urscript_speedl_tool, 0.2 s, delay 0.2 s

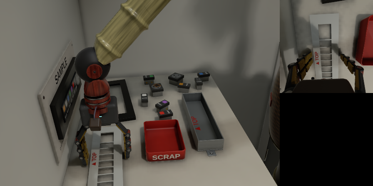R -124 524 569, 0 100 -1, 100 0 8, 104. Camera 544, -3 50 87, 100 5 0

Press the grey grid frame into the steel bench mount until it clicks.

speedl(in_tool([0.000, 0.000, 0.000, 0.00, 0.00, 0.00]), a=5)
rq_move(110)
